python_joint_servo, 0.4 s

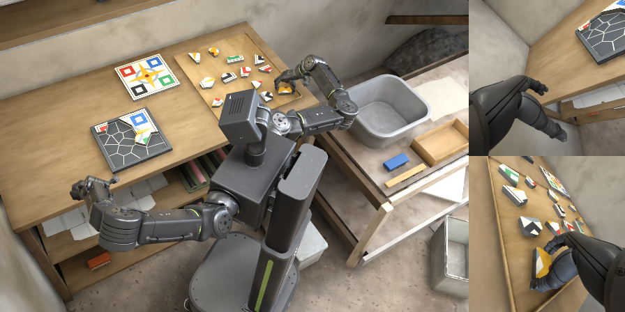R joints 107 132 -104 90 108 -66 -56, 191 -640 25, 0 1 -100, 99 15 0, 60, tips 13 2 105, 20 75 105, 6 74 106, -8 34 56, -18 33 50. L joints -33 134 16 116 79 -25 57, 519 268 110, 0 -1 -100, -98 18 0, 79, tips 13 7 104, 20 -85 106, 5 -85 105, -8 -34 55, -18 -33 50. Torso joints 636. Base. Camera -242 790 1492, 25 -54 -80, -87 -48 6
right.servo_j([1.871, 2.312, -1.816, 1.576, 1.893, -1.153, -0.973])
right.gripper.move(0.060)
right.move_thumb(0.013, 0.002, 0.105)
right.move_index(0.020, 0.075, 0.105)
right.move_middle(0.006, 0.074, 0.106)
right.move_ring(-0.008, 0.034, 0.056)
right.move_little(-0.018, 0.033, 0.050)
left.servo_j([-0.573, 2.337, 0.277, 2.027, 1.376, -0.443, 0.992])
left.gripper.move(0.079)
left.move_thumb(0.013, 0.007, 0.104)
left.move_index(0.020, -0.085, 0.106)
left.move_middle(0.005, -0.085, 0.105)
left.move_ring(-0.008, -0.034, 0.055)
left.move_little(-0.018, -0.033, 0.050)
torso.move(0.636)
base.move(0.000, 0.000, 0.000)

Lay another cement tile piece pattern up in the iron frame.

right.servo_j([1.874, 2.311, -1.823, 1.573, 1.892, -1.148, -0.977])
right.gripper.move(0.037)
right.move_thumb(0.013, 0.006, 0.105)
right.move_index(0.020, 0.067, 0.105)
right.move_middle(0.006, 0.069, 0.105)
right.move_ring(-0.008, 0.035, 0.055)
right.move_little(-0.018, 0.032, 0.050)
left.move_index(0.020, -0.084, 0.106)
left.move_ring(-0.008, -0.034, 0.056)
left.move_little(-0.018, -0.033, 0.049)
